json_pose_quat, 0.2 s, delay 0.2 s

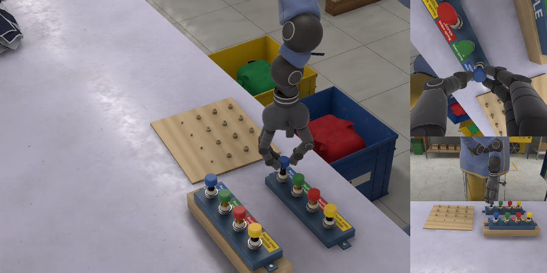R 577 -520 1002, 0 1 -100, 36 -93 -1, 19, tips 0 -23 176, 15 20 178, -15 18 178. Base. Camera 1848 -162 2124, -71 -32 -62, -38 92 -4
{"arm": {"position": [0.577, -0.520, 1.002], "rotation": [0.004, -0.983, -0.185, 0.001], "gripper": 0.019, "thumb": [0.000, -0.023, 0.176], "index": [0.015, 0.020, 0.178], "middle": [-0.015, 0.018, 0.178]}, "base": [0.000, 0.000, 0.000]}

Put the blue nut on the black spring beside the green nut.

{"arm": {"position": [0.577, -0.520, 0.993], "rotation": [0.006, -0.970, -0.244, -0.002], "gripper": 0.004, "thumb": [0.000, -0.011, 0.172], "index": [0.015, 0.011, 0.175], "middle": [-0.015, 0.009, 0.175]}}
